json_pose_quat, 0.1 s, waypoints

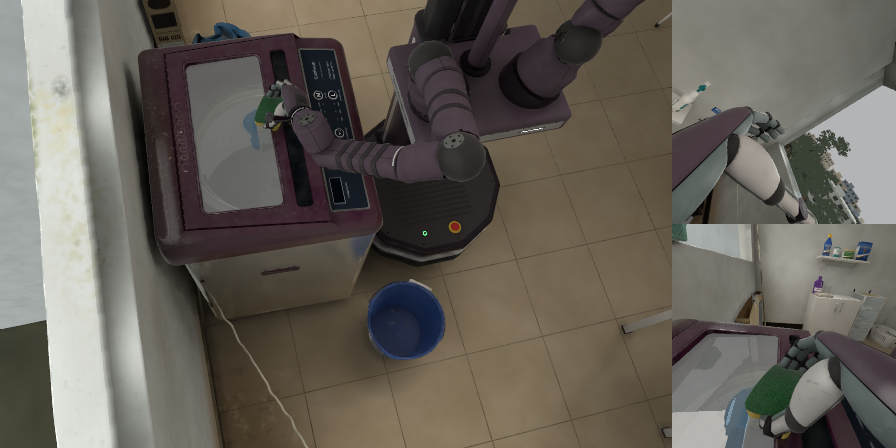R 6 -590 979, -30 -45 -84, -93 34 15, 71, tips 16 -1 140, 21 85 140, 4 85 140, -13 81 136, -28 82 121. L 488 77 1555, 0 -99 10, -100 0 -1, 114, tips 15 24 137, 21 -109 141, 4 -109 141, -13 -110 136, -28 -111 118. Camera 829 -706 2386, -32 14 -94, 23 97 7
{"right": {"position": [0.006, -0.590, 0.979], "rotation": [0.265, 0.566, -0.775, 0.096], "gripper": 0.071, "thumb": [0.016, -0.001, 0.140], "index": [0.021, 0.085, 0.140], "middle": [0.004, 0.085, 0.140], "ring": [-0.013, 0.081, 0.136], "little": [-0.028, 0.082, 0.121]}, "left": {"position": [0.488, 0.077, 1.555], "rotation": [0.523, 0.471, -0.476, 0.528], "gripper": 0.114, "thumb": [0.015, 0.024, 0.137], "index": [0.021, -0.109, 0.141], "middle": [0.004, -0.109, 0.141], "ring": [-0.013, -0.110, 0.136], "little": [-0.028, -0.111, 0.118]}}

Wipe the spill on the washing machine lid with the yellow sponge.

{"right": {"position": [0.086, -0.605, 0.979], "rotation": [0.267, 0.566, -0.774, 0.096], "gripper": 0.056, "thumb": [0.015, 0.003, 0.140], "index": [0.021, 0.081, 0.140], "middle": [0.004, 0.083, 0.140], "ring": [-0.013, 0.080, 0.136]}, "left": {"position": [0.489, 0.077, 1.555]}}
